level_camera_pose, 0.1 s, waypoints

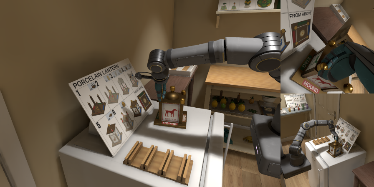R 79 327 701, 0 100 0, 35 0 94, 14, tips 11 25 104, 18 53 106, 3 51 105. Base. Camera 459, -1 40 92, 100 3 0
R520582425500600500535500594014t500500500i500500500m500500500 B500500500

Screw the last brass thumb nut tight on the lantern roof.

R520581425501600500501500600020t499496500i500503500m500504500
